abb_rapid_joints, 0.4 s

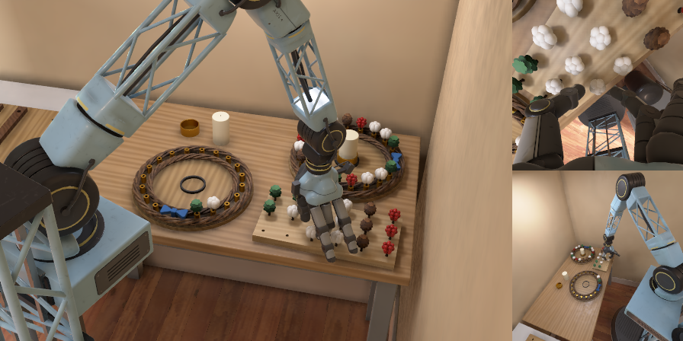R joints 22 46 -1 113 2 21 93, 602 -230 80, -1 0 -100, -45 -89 0, 44, tips 0 -35 176, 30 125 157, 0 32 178, -30 125 157. Torso joints 623. Base. Camera -499 -821 1271, 63 44 -64, 57 -82 1
MoveAbsJ [22.5,46.4,-0.6,113.5,1.5,20.5,92.6], vmax, fine, tool0;
g_MoveTo 43.7;
Set_thumb [0.0,-34.6,175.7];
Set_index [30.3,124.9,156.5];
Set_middle [0.0,32.4,177.9];
Set_ring [-30.3,124.9,156.5];
Set_torso [622.5];
Set_base [0.0,0.0,0.0];

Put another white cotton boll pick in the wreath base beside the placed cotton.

MoveAbsJ [22.5,48.3,-0.7,113.1,1.8,18.9,92.3], vmax, fine, tool0;
g_MoveTo 43.9;
Set_thumb [0.0,-34.5,175.7];
Set_index [30.3,124.2,157.3];
Set_middle [0.0,33.0,177.8];
Set_ring [-30.3,124.2,157.3];
